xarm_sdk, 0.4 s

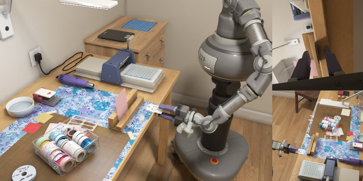R 456 124 0, 67 -74 0, 0 0 -100, 36. Camera 939 1021 757, -31 -78 -54, -93 37 0
arm.set_servo_cartesian([456.2, 123.6, -0.4, -90.1, -0.2, -137.9])
arm.set_gripper_position(326)

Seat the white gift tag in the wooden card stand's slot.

arm.set_servo_cartesian([456.3, 123.8, -0.7, -90.1, -0.2, -137.9])
arm.set_gripper_position(35)
